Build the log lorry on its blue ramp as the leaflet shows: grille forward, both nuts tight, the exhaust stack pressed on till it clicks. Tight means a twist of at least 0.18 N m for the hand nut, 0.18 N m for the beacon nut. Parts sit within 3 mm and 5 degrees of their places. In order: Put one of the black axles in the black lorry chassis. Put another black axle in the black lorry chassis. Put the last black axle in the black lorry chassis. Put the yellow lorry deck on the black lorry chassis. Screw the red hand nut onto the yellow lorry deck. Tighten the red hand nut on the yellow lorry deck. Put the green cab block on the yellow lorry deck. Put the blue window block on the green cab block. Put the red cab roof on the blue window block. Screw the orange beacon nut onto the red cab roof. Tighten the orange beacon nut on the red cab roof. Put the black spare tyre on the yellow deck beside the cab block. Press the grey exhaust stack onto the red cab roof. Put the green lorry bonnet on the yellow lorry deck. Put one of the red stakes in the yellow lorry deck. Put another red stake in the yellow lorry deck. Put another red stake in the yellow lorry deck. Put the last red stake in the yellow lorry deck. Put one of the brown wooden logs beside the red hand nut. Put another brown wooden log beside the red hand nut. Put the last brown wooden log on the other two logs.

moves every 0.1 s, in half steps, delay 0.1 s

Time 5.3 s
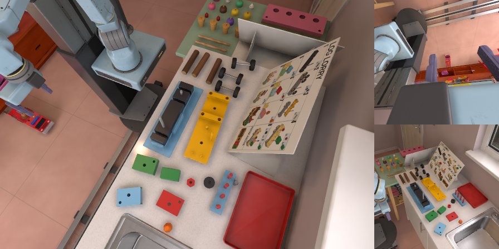C568 R388628330500600499457499410072e410573409

hold
R514504504
R536510512
R566518523
R592528533500500500496
R608532537
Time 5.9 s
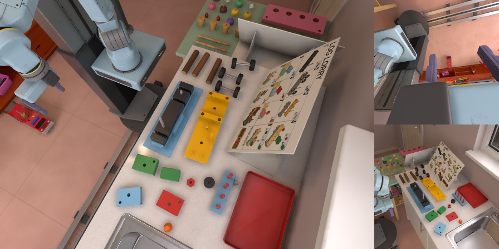C568 R398631334500600499457499410070e411572413

R615532539
R615534539
R615534539
R617534539
R615534539500500500496
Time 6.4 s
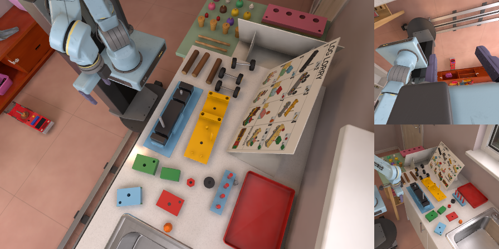C568 R430640344500600499457499410068e411571422

R612534537
R614532537
R615532539
R615534539
R615536539500500500500
